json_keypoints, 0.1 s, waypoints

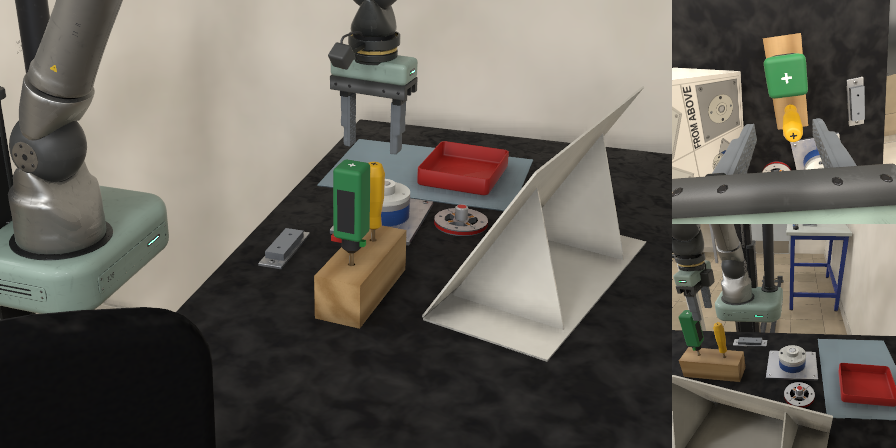R 563 32 971, 0 1 -100, -99 11 1, 60. Camera 929 -1154 1441, -30 85 -44, 94 33 0
{"arm": {"points": [563.3, 30.4, 1090.8, 602.4, 27.4, 970.5, 523.1, 36.5, 971.0]}}

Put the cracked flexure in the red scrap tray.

{"arm": {"points": [575.9, 74.4, 1082.2, 613.6, 73.1, 962.2, 539.1, 84.2, 962.3]}}
